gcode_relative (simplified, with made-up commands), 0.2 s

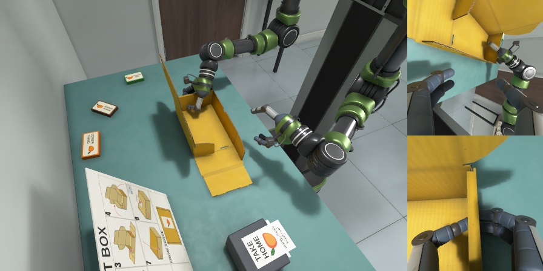R 536 -139 18, 57 -5 -82, -5 -100 2, 5, tips 0 -11 128, 12 12 131, -12 11 131. L 390 131 128, 23 -79 -57, 4 -58 81, 75, tips 0 47 146, 12 -45 147, -12 -45 147. Base. Camera 771 521 714, -27 -56 -78, -91 41 2

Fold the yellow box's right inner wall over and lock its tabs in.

T1 G91 G1 X0.0 Y0.0 Z0.0 A0.0 B0.0 C0.0 S3.2
T1 M100 (thumb) 0.0 -4.7 2.1
T1 M100 (index) 0.0 4.7 1.7
T1 M100 (middle) 0.0 4.2 1.6
T2 G91 G1 X0.0 Y0.0 Z0.0 A0.0 B0.0 C0.0 S74.4
T2 M100 (index) 0.0 -1.2 0.0
T2 M100 (middle) 0.0 -1.2 0.0
